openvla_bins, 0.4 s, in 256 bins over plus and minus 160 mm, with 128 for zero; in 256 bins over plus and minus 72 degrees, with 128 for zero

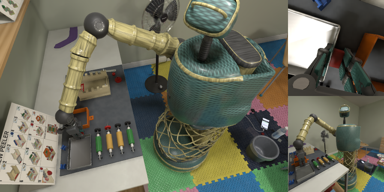R -404 242 1054, 4 59 80, -21 -78 59, 26. Base. Camera 1012, -4 -59 -81

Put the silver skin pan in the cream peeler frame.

119 97 100 127 122 118 36 128 128 128
